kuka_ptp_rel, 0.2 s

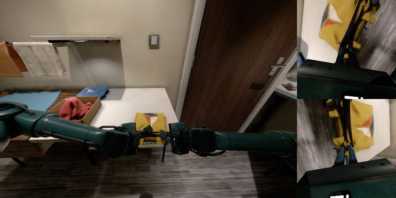R joints 73 51 -90 135 -146 66 -7, 428 -90 30, 62 34 -71, 74 5 67, 13. L joints 89 32 -104 130 35 -79 23, 433 49 30, 67 -17 -72, -74 -14 -65, 13. Torso joints 256. Base. Head -1 31. Camera 119 -2 427, 85 -2 -52, -2 -100 0

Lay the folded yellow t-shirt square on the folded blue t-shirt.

; hold
